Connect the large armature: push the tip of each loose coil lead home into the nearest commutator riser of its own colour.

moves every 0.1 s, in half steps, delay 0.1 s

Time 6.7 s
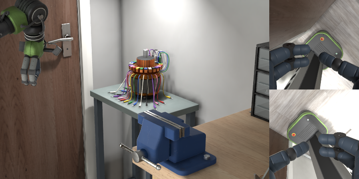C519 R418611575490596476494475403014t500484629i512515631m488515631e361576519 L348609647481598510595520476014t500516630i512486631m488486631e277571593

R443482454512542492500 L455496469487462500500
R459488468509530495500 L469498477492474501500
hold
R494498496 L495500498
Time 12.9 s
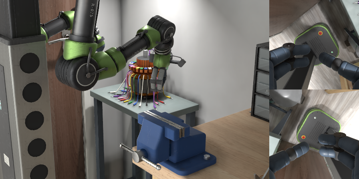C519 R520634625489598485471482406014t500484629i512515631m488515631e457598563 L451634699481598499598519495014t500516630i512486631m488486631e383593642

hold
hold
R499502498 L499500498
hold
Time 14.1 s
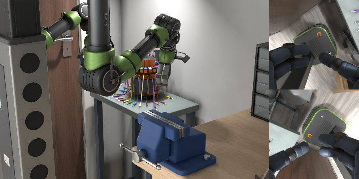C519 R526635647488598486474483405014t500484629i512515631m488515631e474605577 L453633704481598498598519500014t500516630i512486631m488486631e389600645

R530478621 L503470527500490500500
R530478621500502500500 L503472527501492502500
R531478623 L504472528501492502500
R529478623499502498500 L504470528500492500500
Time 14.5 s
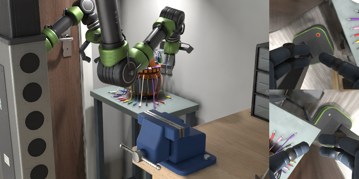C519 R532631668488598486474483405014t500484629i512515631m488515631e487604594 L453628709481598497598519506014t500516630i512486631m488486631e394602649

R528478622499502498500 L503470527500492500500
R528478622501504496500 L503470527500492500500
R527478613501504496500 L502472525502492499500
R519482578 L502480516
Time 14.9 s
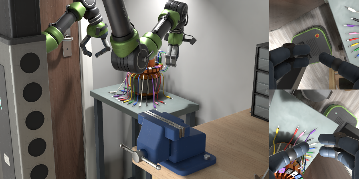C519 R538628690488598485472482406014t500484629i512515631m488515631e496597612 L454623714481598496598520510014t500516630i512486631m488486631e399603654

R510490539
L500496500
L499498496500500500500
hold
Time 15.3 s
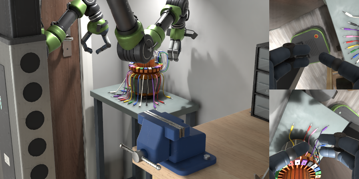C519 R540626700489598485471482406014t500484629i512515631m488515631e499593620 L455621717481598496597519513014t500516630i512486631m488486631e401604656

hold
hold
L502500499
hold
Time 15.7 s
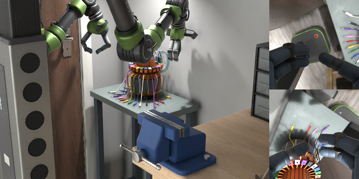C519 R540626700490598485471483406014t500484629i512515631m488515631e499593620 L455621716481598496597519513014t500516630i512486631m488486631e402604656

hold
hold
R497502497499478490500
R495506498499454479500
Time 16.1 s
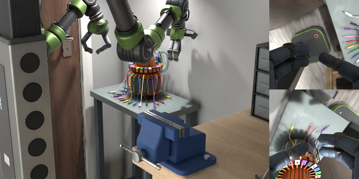C519 R540626700490598485471483406014t500484629i512515631m488515631e499593620 L455621716481598496597519513014t500516630i512486631m488486631e402604657

R495510498498436469500
R493510498497432467500
R495510498497432467500
R495510498497432467500
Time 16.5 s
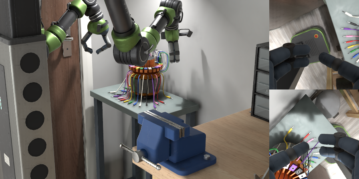C519 R540628700513598484503483401014t500484629i512515631m488515631e496594618 L455621716481598496597519513014t500516630i512486631m488486631e402604657

R497512497497432467500
R497512497497432467500
R494512496497432467500
R494512496497432467500
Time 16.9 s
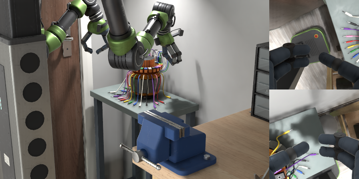C519 R540630700537593492538477411014t500484629i512515631m488515631e492597614 L455621716481598496597519513014t500516630i512486631m488486631e402604657

R496514495494432466500
R497514497494432466500
R497514497494432466500
R497514497494432466500
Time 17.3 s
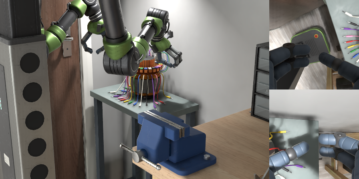C519 R540632700555583508565464433014t500484629i512515631m488515631e488600608 L455621716481598496597519513014t500516630i512486631m488486631e402604657

R497516497494432464500
R497516499494434464500
R497516499494434464500
R497516499492434465500
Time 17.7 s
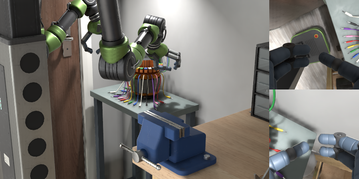C519 R540634701564571529576446464014t500484629i512515631m488515631e485602601 L455621716481598496597519513014t500516630i512486631m488486631e402604657

R497516499491434463500
R497518499491434463500
R498518501491434463500
R498520501491434463500
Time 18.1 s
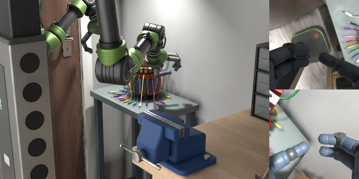C519 R539637701562559551570429497014t500484629i512515631m488515631e483604595 L455621716481598496597519513014t500516630i512486631m488486631e402604657

R499518503491434463500
R499520503489434464500
R497518503489434462500
R499518503489434462500
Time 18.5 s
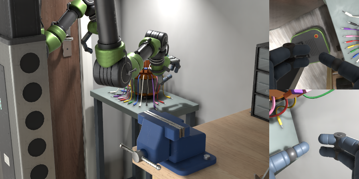C519 R539641702550551570548416526014t500484629i512515631m488515631e482604591 L455621716481598496597519513014t500516630i512486631m488486631e402604657

R499518503489436462500
R499518504489436464500
R498518507489436464500
R498518507489434464500
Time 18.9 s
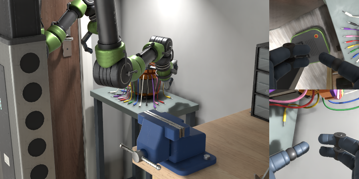C519 R539644704531547583515412544014t500484629i512515631m488515631e482605590 L455621716481598496597519513014t500516630i512486631m488486631e402604657

R498518507489434462500
R500518506487434462500
R498516507487436462500
R498516507487436462500
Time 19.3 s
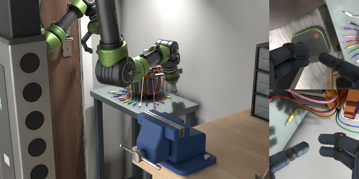C519 R538647705507549587476416549014t500484629i512515631m488515631e484604592 L455621716481598496597519513014t500516630i512486631m488486631e402604657

R498516507487436462500
R499516509487434462500
R499516509485434463500
R498514511485434463500
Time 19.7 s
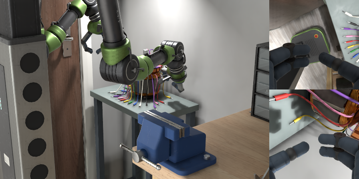C519 R538651707486557581441429539014t500484629i512515631m488515631e487603596 L455621716481598496597519513014t500516630i512486631m488486631e402604657

R498514511485436465500
R498514511487436464500
R498516511487436464500
R496516512487434462500
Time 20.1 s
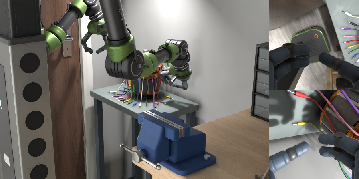C519 R537653709471567569419445520014t500484629i512515631m488515631e491601602 L455621716481598496597519513014t500516630i512486631m488486631e402604657

R496514512485434463500
R496514512485434463500
R496512514485436463500
R497514516485436463500
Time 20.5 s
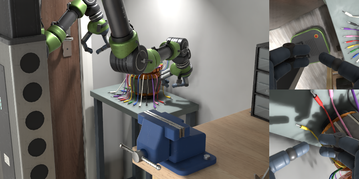C519 R536656710464579549407464489014t500484629i512515631m488515631e494599608 L455621716481598496597519513014t500516630i512486631m488486631e402604657

R495514517485436463500
R495512517485436463500
R495512517484436461500
R495514517484436461500
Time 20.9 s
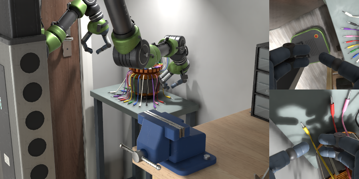C519 R536660713469592525414484452014t500484629i512515631m488515631e496596615 L455621716481598496597519513014t500516630i512486631m488486631e402604657

R496512518484438461500
R498512518485442463500
R498506513491458474500
hold
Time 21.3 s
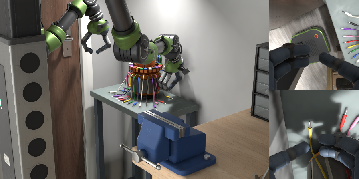C519 R536662716483598508432494427014t500484629i512515631m488515631e496593621 L455621716481598496597519513014t500516630i512486631m488486631e402604657

hold
hold
R501498497500500500500
R499500498t500496500i500503500m500503500
R497512499500502500500
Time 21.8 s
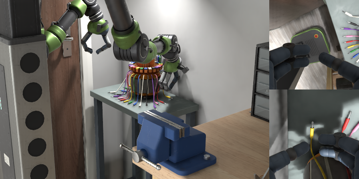C519 R536663717488599505439497421014t500484629i512515631m488515631e496592623 L455621716481598496597519513014t500516630i512486631m488486631e402604657

R496524499500506500500t500495500
R494534500498508501500
R494538500498508501500
R496536499t500498500
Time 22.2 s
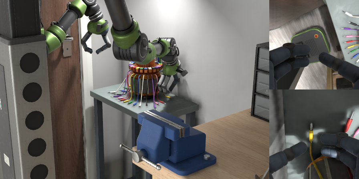C519 R535667717489599505437497423021t500480629i512518631m488518631e496592623 L455621716481598496597519513014t500516630i512486631m488486631e402604657

R497532499
R499522498
R499516498t500500501
Rt500501500
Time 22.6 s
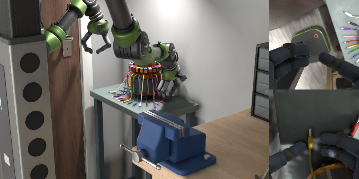C519 R535672717489599505436496424022t500479629i512518631m488518631e496591625 L455621716481598496597519513014t500516630i512486631m488486631e402604657

Rt500501500
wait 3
Rt500504500i500496500m500496500
Rt500505500i500495500m500495500
Ri500495500m500495500
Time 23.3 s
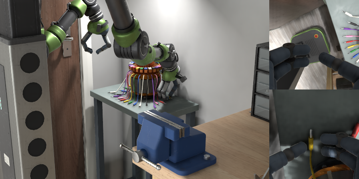C519 R535673717489599505436497424019t500481629i512517631m488517631e496591625 L455621716481598496597519513014t500516630i512486631m488486631e402604657

Rt500504501i500495500m500495500
Rt500504501i500495500m500495500
Rt500504501i500495500m500495500
Rt500505500i500495500m500495500
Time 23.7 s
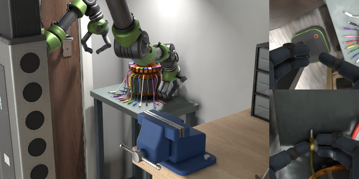C519 R535673717488599505436496424007t500487629i512511631m488511631e496591625 L455621716481598496597519513014t500516630i512486631m488486631e402604657

Rt500505500i500495500m500495500
Rt500499500i500500499m500495500
Rt500502499i500498499m500498499
Rt500504498i500496498m500496498
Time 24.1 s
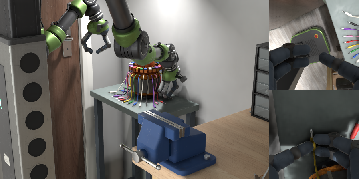C519 R535673717488599505436496424000t500490630i512508631m488507632e496591625 L455621716481598496597519513014t500516630i512486631m488486631e402604657

Rt500505498m500497497
hold
hold
hold
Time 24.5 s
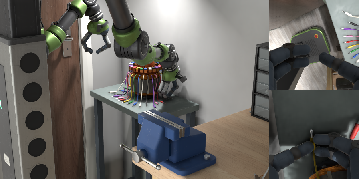C519 R535673717488599505436496424000t500491629i512507631m488507632e496591625 L455621716481598496597519513014t500516630i512486631m488486631e402604657

hold
R499496498
R499494498
R499488498
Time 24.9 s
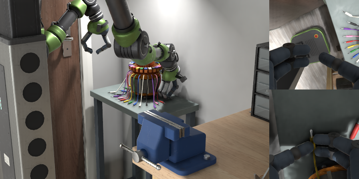C519 R535673717488599505436496424000t500491629i512507631m488507631e496591625 L455621716481598496597519513014t500516630i512486631m488486631e402604657

R499486498
hold
Rt500504497i500496497m500498499
Rt500505497i500495497m500498499
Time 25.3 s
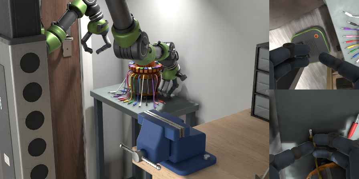C519 R535671717488599505436496424000t500491629i512507631m488504629e496591625 L455621716481598496597519513014t500516630i512486631m488486631e402604657

R499496498m500498499
Rt500506497i500494497m500498499
Rt500506496m500498499
Rt500507496i500493496m500498499
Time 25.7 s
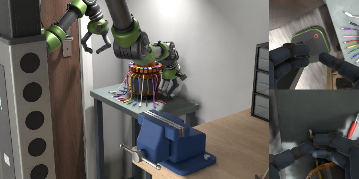C519 R535671717488599505436496424000t500492629i512507631m488503629e496591625 L455621716481598496597519513014t500516630i512486631m488486631e402604657

hold
Rt500508495i500492496m500497499
hold
Rt500509494i500490494m500497498
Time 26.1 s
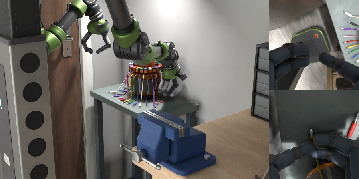C519 R535671717488599505436496424000t500492629i512508631m488502628e496591625 L455621716481598496597519513014t500516630i512486631m488486631e402604657

hold
Rt500510494i500489494m500496498
hold
Rt500510493i500488493m500496498
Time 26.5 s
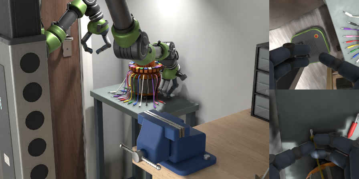C519 R535671717488599505436496424000t500493629i512508632m488501628e496591625 L455621716481598496597519513014t500516630i512486631m488486631e402604657

R501496496t500511492i500487492m500495497
R502496489497496499500
R505494477492492496500
R506494470490490495500t500512491i500486491m500495496
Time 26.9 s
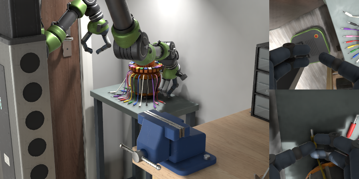C519 R535670716489599504436496423000t500493628i512508632m488500628e496591624 L455621716481598496597519513014t500516630i512486631m488486631e402604657

R509494467489488493500
R509496467489488493500
R508496469490488495500t500511492i500489493m500493496
R505504479492492496500t500510493i500491495
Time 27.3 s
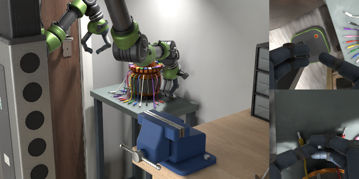C519 R536670711492600497442493419000t500497626i512501628m488501627e495593622 L455621716481598496597519513014t500516630i512486631m488486631e402604657

R502512487t500510493m500492496
R500516494t500510493i500491494
R499512498i500492494
R499508498t500505497i500497497m500497499
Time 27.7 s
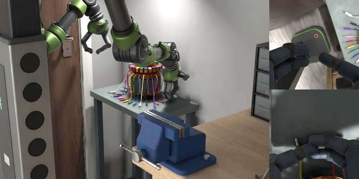C519 R537671709493600494444491418000t500498626i512501629m488501627e495593621 L455621716481598496597519513014t500516630i512486631m488486631e402604657

Rt500494501i500507500m500507502
Rt500487503i500514502m500514503
Rt500487503i500513502m500514503
Rm500509502
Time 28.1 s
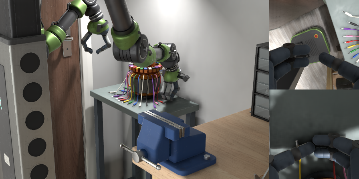C519 R537673709493600494444491418003t500489628i512510630m488509630e496593622 L455621716481598496597519513014t500516630i512486631m488486631e402604657

hold
Rt500499501i500501500
R499496498
R499486498
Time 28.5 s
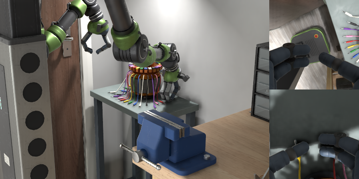C519 R537673709493600494444491418015t500483629i512515631m488515631e496593622 L455621716481598496597519513014t500516630i512486631m488486631e402604657

R499474498
R498462501
R497458499
R497468499
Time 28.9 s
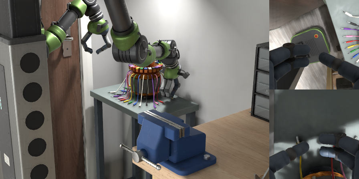C519 R537669709494600494444491418015t500483630i512515631m488515631e495593621 L455621716481598496597519513014t500516630i512486631m488486631e402604657

R497482499
hold
hold
hold
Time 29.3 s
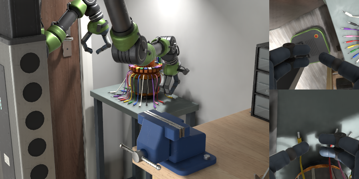C519 R537665709493600494444491418015t500483630i512515631m488515631e495594620 L455621716481598496597519513014t500516630i512486631m488486631e402604657

R500504511503504501500t500498500i500502500m500502500
R497508522506506504500
R497510533510508505500
R495512534510508505500
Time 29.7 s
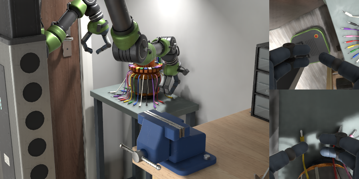C519 R537666711493600495443492419017t500482630i512517631m488516631e495593622 L455621716481598496597519513014t500516630i512486631m488486631e402604657

R495516529508508504500
R497520520505506502500
R498522511
R499522504
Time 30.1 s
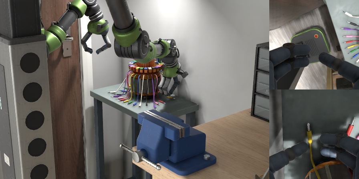C519 R536669716490599500439494421018t500482630i512517631m488517631e497590626 L455621716481598496597519513014t500516630i512486631m488486631e402604657

R501520502
R502514499501500502500
R502508499
hold
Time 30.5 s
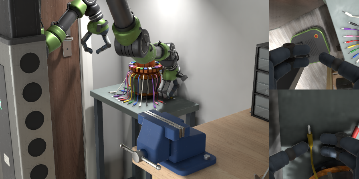C519 R535672717490600501439495421018t500482630i512517631m488517631e497590627 L455621716481598496597519513014t500516630i512486631m488486631e402604657

Rt500498500
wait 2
R504500499
Rt500503501i500495500m500495500
Rt500504501
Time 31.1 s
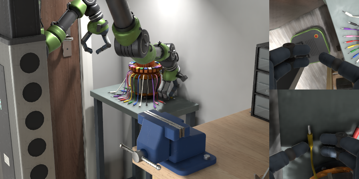C519 R536673717490600502439496421017t500483629i512517631m488517631e497590627 L455621716481598496597519513014t500516630i512486631m488486631e402604657

Rt500505501i500495500m500495500
Rt500505500i500494500m500495500
Rt500505500i500495500m500495500
Rt500505500i500494500m500495500
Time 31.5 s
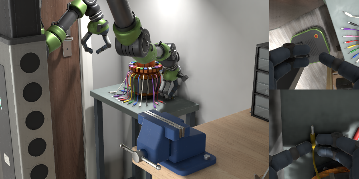C519 R536673717490599502439495421004t500489629i512511631m488511631e497589627 L455621717481598496597519513014t500516630i512486631m488486631e402604657

Rt500501500i500494499m500495499
Rt500502499i500498499m500498499
Rt500504498i500496498m500497498
hold
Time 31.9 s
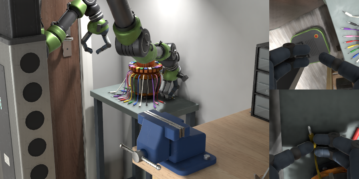C519 R536673717489599501439495421000t500491629i512508631m488507631e497589627 L455621716481598496597519513014t500516630i512486631m488486631e402604657

hold
hold
hold
R499496496
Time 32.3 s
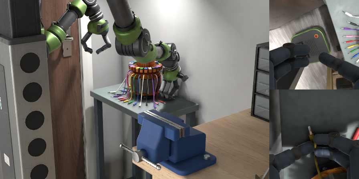C519 R536673717489599501439494421000t500492629i512508631m488507631e497589627 L455621716481598496597519513014t500516630i512486631m488486631e402604657

R499492496
R499482498
R499476498
R499478498
